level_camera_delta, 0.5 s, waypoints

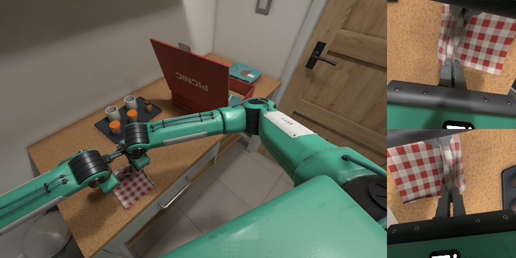R -230 599 361, -33 93 17, -65 -36 67, 6. L -293 600 298, -16 93 33, 66 35 -67, 3. Base. Head -24 48. Camera 681, 0 75 67, 100 0 0

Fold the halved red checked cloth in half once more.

R538538464521500521501 L538538464522501522499 B500500500 E500501
